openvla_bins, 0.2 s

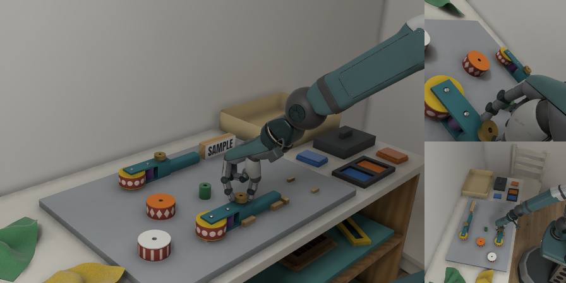R 57 106 1029, -4 92 40, -80 -27 54, 3, tips 2 34 124, 28 59 125, 6 45 69. Camera 1400, 4 -92 -40

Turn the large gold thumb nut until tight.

128 128 128 128 128 128 0 130 128 128 126 129 128 128 128 128
